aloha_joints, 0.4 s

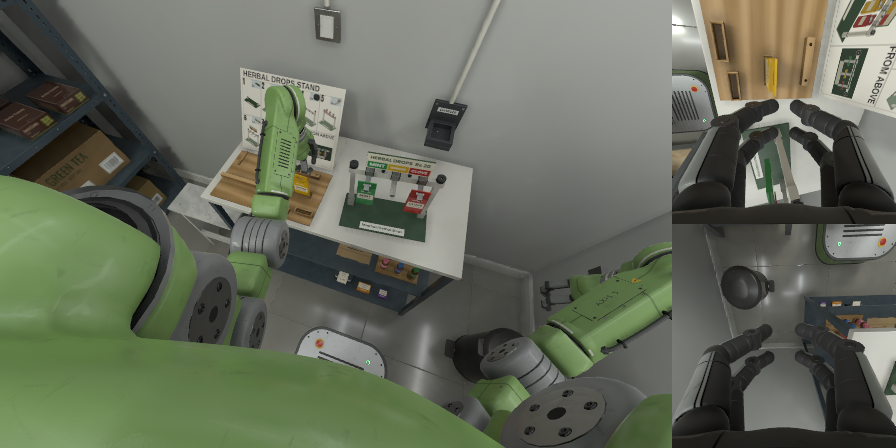R joints 40 -15 71 55 123 144 -7, 401 -465 149, 0 0 -100, 0 100 0, 25, tips 18 -20 147, 18 20 147, -18 21 147, -18 -20 146. L joints 12 0 64 51 137 128 -55, 588 292 194, 23 0 -97, 97 3 23, 11, tips 18 14 146, 18 -14 147, -18 -14 147, -18 15 147. Torso joints 805. Base. Head 19 61. Camera 96 21 793, 46 16 -87, 33 -94 0
[0.210, -0.001, 1.119, 0.898, 2.391, 2.236, -0.967, 0.09, 0.018, 0.014, 0.146, 0.018, -0.014, 0.147, -0.018, -0.014, 0.147, -0.018, 0.015, 0.147, 0.695, -0.257, 1.244, 0.952, 2.139, 2.520, -0.121, 0.19, 0.018, -0.020, 0.147, 0.018, 0.020, 0.147, -0.018, 0.021, 0.147, -0.018, -0.020, 0.146, 0.805, 0.000, 0.000, 0.000, 0.334, 1.061]

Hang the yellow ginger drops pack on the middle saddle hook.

[0.254, 0.283, 0.967, 0.573, 2.311, 2.290, -1.089, 0.09, 0.018, 0.013, 0.146, 0.018, -0.014, 0.147, -0.018, -0.014, 0.147, -0.018, 0.015, 0.147, 0.698, -0.260, 1.247, 0.954, 2.138, 2.521, -0.124, 0.20, 0.018, -0.020, 0.146, 0.018, 0.021, 0.147, -0.018, 0.021, 0.147, -0.018, -0.020, 0.147, 0.805, 0.000, 0.000, 0.000, 0.334, 1.061]
